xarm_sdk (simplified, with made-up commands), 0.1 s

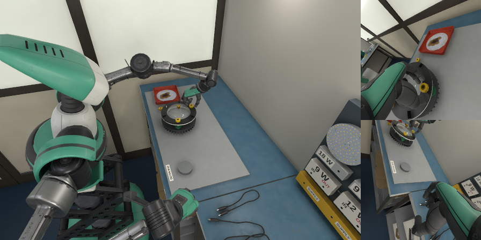R 362 -381 956, 1 0 -100, 71 70 1, 30, tips 16 16 107, 16 78 107, 6 43 74, -10 40 66, -21 39 60. L 592 195 908, 0 1 -100, 74 -67 -1, 32, tips 15 -23 124, 23 -70 125, 6 -70 125, -10 -40 66, -22 -39 60. Base. Camera 296 -664 1605, 19 72 -67, 96 -27 -1
right.set_servo_cartesian([361.7, -380.6, 955.5, 179.4, 0.3, 134.6])
right.set_gripper_position(261)
right.move_thumb(15.5, 16.1, 107.1)
right.move_index(15.9, 78.1, 107.4)
right.move_middle(6.3, 43.2, 73.7)
right.move_ring(-9.8, 40.4, 66.0)
right.move_little(-21.5, 39.1, 59.6)
left.set_servo_cartesian([591.7, 194.9, 908.5, -179.6, -0.6, 47.8])
left.set_gripper_position(281)
left.move_thumb(15.1, -23.3, 124.3)
left.move_index(23.5, -70.0, 125.3)
left.move_middle(6.3, -70.2, 125.4)
left.move_ring(-9.9, -40.0, 66.0)
left.move_little(-21.6, -39.2, 59.6)
base.move(0.0, 0.0, 0.0)

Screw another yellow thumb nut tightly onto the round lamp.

right.set_servo_cartesian([362.2, -380.6, 955.2, 179.5, 0.3, 134.6])
right.set_gripper_position(264)
right.move_thumb(15.6, 15.2, 108.0)
right.move_index(15.7, 78.6, 107.6)
right.move_middle(6.3, 43.2, 73.8)
right.move_little(-21.3, 39.1, 59.7)
left.set_servo_cartesian([591.8, 194.8, 908.1, -179.3, -0.1, 47.3])
left.set_gripper_position(233)
left.move_thumb(15.1, -27.3, 124.3)
left.move_index(23.5, -66.0, 125.2)
left.move_middle(6.3, -65.2, 125.4)
left.move_little(-21.7, -39.4, 59.4)
base.move(0.0, 0.1, 0.0)
